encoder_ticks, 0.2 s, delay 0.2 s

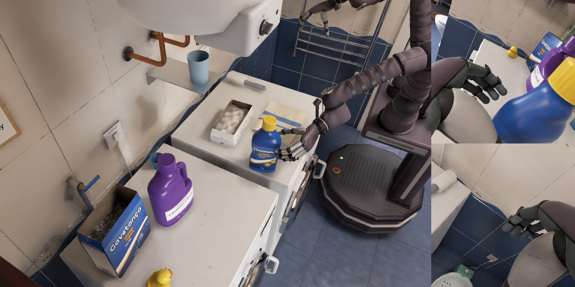R joints -31 20 18 92 -52 65 63, 562 51 1122, 0 0 -100, 100 0 0, 114, tips 15 -24 137, 21 109 141, 4 109 141, -13 110 136, -28 111 118. L joints 77 2 33 106 49 -23 17, 457 730 1010, 85 31 -43, 34 -94 0, 82, tips 15 4 141, 21 -92 141, 4 -94 141, -12 -95 136, -27 -97 121. Torso joints 406. Camera 244 1578 1899, 34 -59 -73, -87 -50 0
1690,2281,2257,3096,1456,2784,2767,114,15,-24,137,21,109,141,4,109,141,-13,110,136,-28,111,118,2928,2070,2423,3259,2603,1781,2245,82,15,4,141,21,-92,141,4,-94,141,-12,-95,136,-27,-97,121,406

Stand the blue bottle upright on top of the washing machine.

1691,2281,2257,3096,1457,2784,2767,114,15,-24,137,21,109,141,4,109,141,-13,110,136,-28,111,118,2884,2167,2430,3178,2640,1733,2164,87,15,9,140,21,-93,141,4,-93,141,-13,-94,136,-27,-97,121,406
